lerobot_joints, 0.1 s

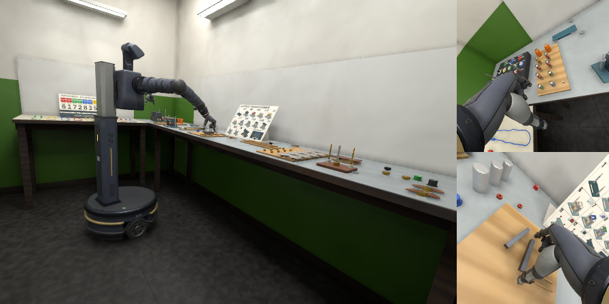R joints 79 88 -98 110 53 -44 50, 487 -459 853, 1 -1 -100, 98 -18 1, 68, tips 15 -11 123, 15 101 125, 6 43 74, -10 40 66, -21 39 59. L joints 67 90 -53 125 72 -75 45, 454 395 1027, 0 0 -100, -99 -15 0, 62, tips 15 5 125, 15 -99 126, 6 -44 74, -10 -40 66, -21 -39 60. Torso joints 652. Base. Camera -721 -1656 1025, 76 62 -19, 64 -76 8
{"right_j1.pos": 79.1, "right_j2.pos": 87.8, "right_j3.pos": -98.1, "right_j4.pos": 110.2, "right_j5.pos": 53.1, "right_j6.pos": -43.6, "right_j7.pos": 50.2, "right_grip.pos": 71, "right_thumb_x.pos": 15.4, "right_thumb_y.pos": -10.9, "right_thumb_z.pos": 123.1, "right_index_x.pos": 15.0, "right_index_y.pos": 101.4, "right_index_z.pos": 125.1, "right_middle_x.pos": 6.2, "right_middle_y.pos": 43.2, "right_middle_z.pos": 73.9, "right_ring_x.pos": -9.6, "right_ring_y.pos": 39.8, "right_ring_z.pos": 65.7, "right_little_x.pos": -21.4, "right_little_y.pos": 39.0, "right_little_z.pos": 59.5, "left_j1.pos": 67.0, "left_j2.pos": 89.8, "left_j3.pos": -52.9, "left_j4.pos": 124.6, "left_j5.pos": 72.5, "left_j6.pos": -74.7, "left_j7.pos": 45.0, "left_grip.pos": 64, "left_thumb_x.pos": 14.6, "left_thumb_y.pos": 5.5, "left_thumb_z.pos": 124.5, "left_index_x.pos": 14.9, "left_index_y.pos": -99.2, "left_index_z.pos": 125.6, "left_middle_x.pos": 6.2, "left_middle_y.pos": -43.6, "left_middle_z.pos": 74.0, "left_ring_x.pos": -9.8, "left_ring_y.pos": -40.1, "left_ring_z.pos": 65.9, "left_little_x.pos": -21.0, "left_little_y.pos": -38.7, "left_little_z.pos": 59.9, "t1.pos": 652.0, "forward.pos": 0.0, "left.pos": 0.0, "turn_left.pos": 0.0}

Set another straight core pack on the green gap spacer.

{"right_j1.pos": 78.0, "right_j2.pos": 87.1, "right_j3.pos": -98.7, "right_j4.pos": 109.6, "right_j5.pos": 51.5, "right_j6.pos": -42.4, "right_j7.pos": 51.4, "right_grip.pos": 71, "right_thumb_x.pos": 14.9, "right_thumb_y.pos": -10.8, "right_thumb_z.pos": 123.7, "right_index_x.pos": 15.0, "right_index_y.pos": 104.5, "right_index_z.pos": 123.9, "right_middle_x.pos": 6.2, "right_middle_y.pos": 43.2, "right_middle_z.pos": 74.0, "right_ring_x.pos": -9.7, "right_ring_y.pos": 39.8, "right_ring_z.pos": 65.8, "right_little_x.pos": -21.2, "right_little_y.pos": 39.0, "right_little_z.pos": 59.5, "left_j1.pos": 67.0, "left_j2.pos": 89.9, "left_j3.pos": -52.9, "left_j4.pos": 124.6, "left_j5.pos": 72.5, "left_j6.pos": -74.7, "left_j7.pos": 45.0, "left_grip.pos": 64, "left_thumb_x.pos": 14.7, "left_thumb_y.pos": 5.0, "left_thumb_z.pos": 124.5, "left_index_x.pos": 15.0, "left_index_y.pos": -98.8, "left_index_z.pos": 125.5, "left_middle_x.pos": 6.2, "left_middle_y.pos": -43.6, "left_middle_z.pos": 74.1, "left_ring_x.pos": -9.8, "left_ring_y.pos": -40.0, "left_ring_z.pos": 65.9, "left_little_x.pos": -20.8, "left_little_y.pos": -38.7, "left_little_z.pos": 59.9, "t1.pos": 652.1, "forward.pos": 0.0, "left.pos": 0.0, "turn_left.pos": 0.0}
